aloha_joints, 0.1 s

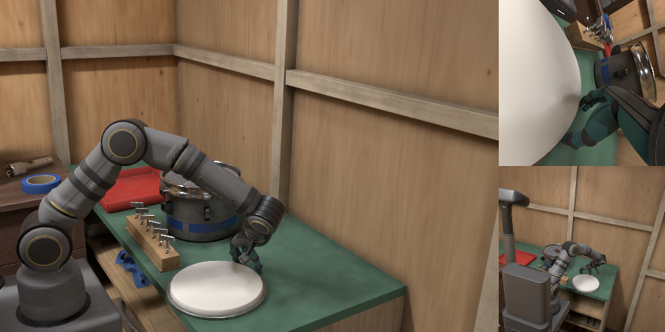R joints 16 34 -19 92 51 79 -160, 478 -111 18, 34 6 -94, -17 99 0, 53, tips 12 6 104, 20 72 106, 6 72 105. Torso joints 419. Base. Camera -92 -998 618, 51 80 -32, 85 -53 2
[0.274, 0.585, -0.332, 1.597, 0.882, 1.386, -2.795, 0.65, 0.012, 0.006, 0.104, 0.020, 0.072, 0.106, 0.006, 0.072, 0.105, 0.419, 0.000, 0.000, 0.000]

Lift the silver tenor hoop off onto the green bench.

[0.308, 0.499, -0.356, 1.735, 0.842, 1.386, -2.873, 0.65, 0.013, 0.006, 0.104, 0.020, 0.072, 0.106, 0.005, 0.072, 0.105, 0.419, 0.000, 0.000, 0.000]
